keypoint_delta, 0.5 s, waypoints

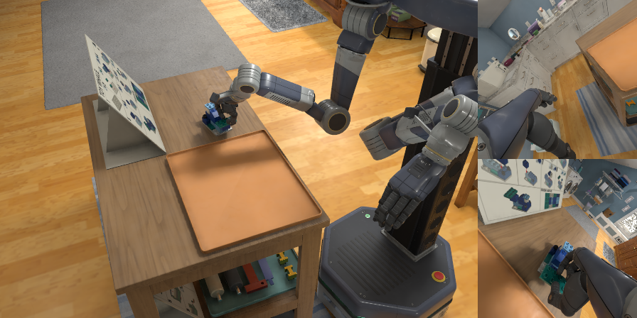R -80 862 1184, 0 100 0, -58 0 82, 8, tips 18 30 107, 18 61 109, 6 45 62, -10 43 56, -22 42 51. L 317 740 673, 0 100 0, 85 0 53, 96, tips 15 12 123, 21 -106 124, 4 -106 125, -13 -107 122, -28 -104 102. Camera 920, -3 65 76, 100 5 0

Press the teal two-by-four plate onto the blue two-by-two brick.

R502503500491499508500499495t500507497i501492496m500500500r500499500l501499501 L500500500t500500500
